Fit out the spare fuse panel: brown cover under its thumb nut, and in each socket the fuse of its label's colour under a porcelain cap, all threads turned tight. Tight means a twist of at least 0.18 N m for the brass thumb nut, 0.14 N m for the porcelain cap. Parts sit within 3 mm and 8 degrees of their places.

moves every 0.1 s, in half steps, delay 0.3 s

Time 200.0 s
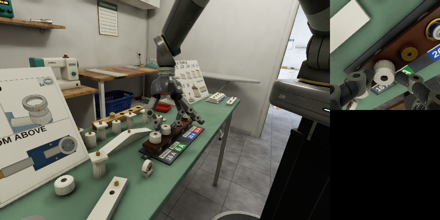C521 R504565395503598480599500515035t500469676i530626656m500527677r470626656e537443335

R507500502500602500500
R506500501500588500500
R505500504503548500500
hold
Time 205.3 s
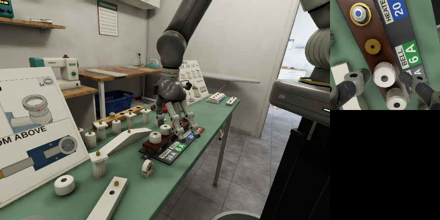C521 R504565394500600500557500418046t500464676i530625657m500533678r470625656e556413385

R500500497t500506500
Rt500501500m500494500
Rm500494500
Rm500494500
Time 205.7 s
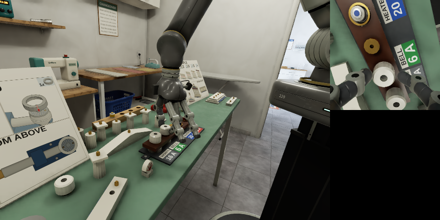C521 R504565394500600500556500417041t500467676i530625657m500531678r470625656e556413384

Rt500506498i500499501m500494498r500499501
Rt500515496i500494505m500482493r500494506
Rt500523492i500493506m500470487r500493506
Rt500525491i500493506m500467485r500493506
Rt500525491i500492506m500467485r500492506
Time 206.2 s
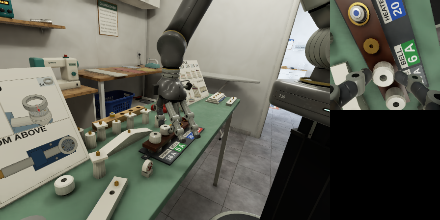C521 R504565394500600500556500417036t500467676i530625657m500526678r470625657e556413384

Ri500492506r500492506
Ri500492506r500492506
Ri500492505r500492505
Ri500492505r500492505
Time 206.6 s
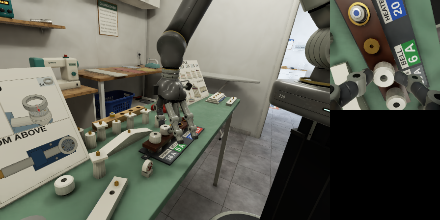C521 R504566394500600500556500417033t500469676i530615664m500525678r470616664e556413384

Ri500492505r500492505
Ri500509494r500509493
Ri500513491r500513491
hold
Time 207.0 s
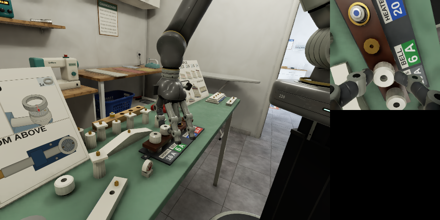C521 R504566394500600500556500417033t500469676i530606671m500525678r470606671e556413384

Ri500512491r500512491
Ri500511491r500510492
hold
hold
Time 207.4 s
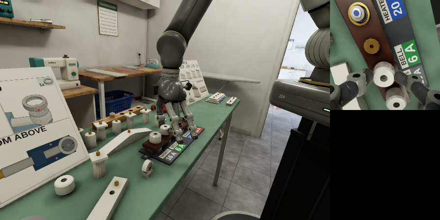C521 R504565394500600500556500417033t500469676i530617664m500525678r470617663e556413384

hold
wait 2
R499500498500544500500
R499500498500590500500e493502462
R499500498500606500500
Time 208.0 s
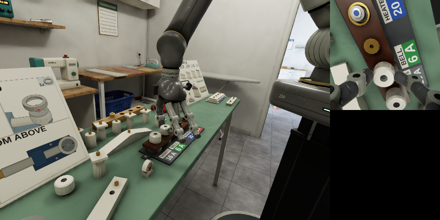C521 R504566394500600500556500417033t500469676i530626656m500525678r470626656e556413384

R500500500500606500500
R498500501500606500500
R498500501500606500500
R501500502500606500500e492506453
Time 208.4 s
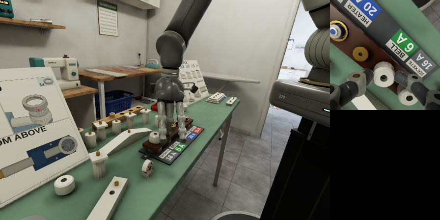C521 R504566394500600500505500400033t500469675i530626656m500525678r470626656e555413378

R500500503500606500500
R500500503502606499500
R502498503502606499500
R502500503500604500500
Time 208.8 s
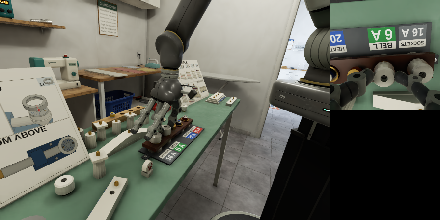C521 R504566394500600499430499429033t500470675i530626656m500526678r470626656e553414370

R504500505500604500500
R504500505500606500500
R505500504502606499500e491522446
R505500504502604499500
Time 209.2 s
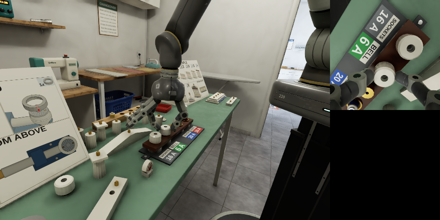C521 R503566394500600500400500502033t500470675i530626656m500526678r470626656e551417360

R505500504500606500500
R508500504499606498500e491530446
R508500504499606498500e490536442
R508500501500606500500
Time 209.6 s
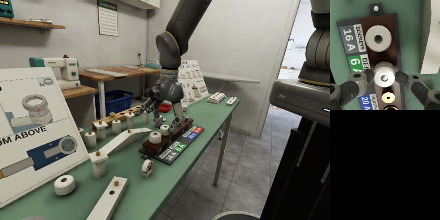C521 R503566394500600500433500574033t500470675i530626656m500526678r470626656e549421349

R508500501500606500500
R508500501499606498500
R510500500499606498500
R509500498499604498500
